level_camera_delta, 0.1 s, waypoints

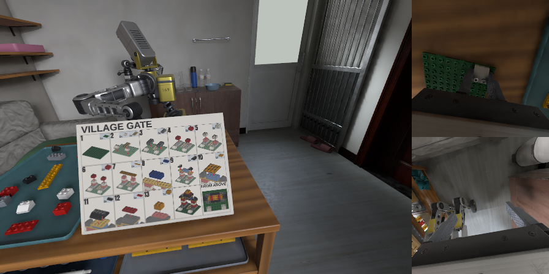R -678 258 1573, 0 100 0, -12 0 99, 110. L -306 403 670, 0 100 0, -99 1 14, 30. Base. Camera 1210, -2 44 90, 100 5 0

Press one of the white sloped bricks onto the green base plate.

R501500501 L500511500501501501490 B500500500
